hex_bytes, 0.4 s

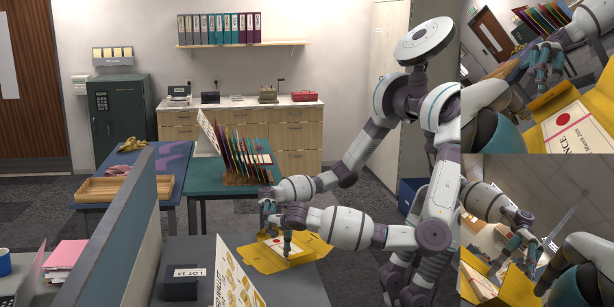R 136 865 1815, -19 56 -81, 4 -82 -58, 15, tips 21 33 153, 23 83 155, 8 54 93. L 159 861 1653, -13 96 24, 44 27 -86, 79, tips 24 9 152, 21 -128 153, 9 -54 93. Base. Camera 1714, -1 28 96, 100 3 0

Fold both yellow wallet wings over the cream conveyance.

807800841800800800DE880080080080080080080080080080580B8057FF7FD80B5427F4804800800800800800800800800800800
